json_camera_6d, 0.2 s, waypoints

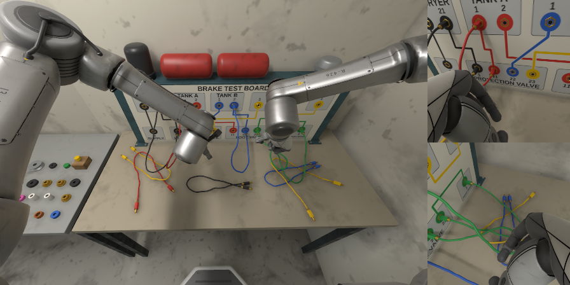R 194 4 624, -36 25 90, 92 26 30, 12, tips 16 31 123, 18 71 124, 7 47 80, -11 44 71. L -31 40 671, 41 47 78, 57 54 -62, 6, tips 17 -35 122, 19 -67 124, 7 -47 80, -11 -44 72. Base. Head -1 47. Camera 704, 0 -68 -73
{"right": {"position": [0.194, 0.004, 0.624], "rotation": [0.160, -0.934, 0.319, 0.920, 0.259, 0.296], "gripper": 0.012, "thumb": [0.016, 0.031, 0.123], "index": [0.018, 0.071, 0.124], "middle": [0.007, 0.047, 0.080], "ring": [-0.011, 0.044, 0.071]}, "left": {"position": [-0.031, 0.040, 0.671], "rotation": [0.717, -0.695, 0.047, 0.566, 0.542, -0.621], "gripper": 0.006, "thumb": [0.017, -0.035, 0.122], "index": [0.019, -0.067, 0.124], "middle": [0.007, -0.047, 0.080], "ring": [-0.011, -0.044, 0.072]}, "base": [0.000, 0.000, 0.000], "head": [-0.011, 0.821]}

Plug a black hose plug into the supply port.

{"right": {"position": [0.194, 0.004, 0.624], "rotation": [0.160, -0.934, 0.319, 0.920, 0.258, 0.295], "gripper": 0.012, "thumb": [0.017, 0.031, 0.123], "index": [0.018, 0.071, 0.124], "middle": [0.007, 0.047, 0.080], "ring": [-0.011, 0.043, 0.071]}, "left": {"position": [0.015, 0.070, 0.674], "rotation": [0.802, -0.596, -0.041, 0.420, 0.611, -0.671], "gripper": 0.005, "thumb": [0.016, -0.035, 0.122], "index": [0.018, -0.066, 0.124], "middle": [0.007, -0.047, 0.080], "ring": [-0.011, -0.044, 0.071]}, "base": [0.000, 0.000, 0.000], "head": [-0.011, 0.821]}
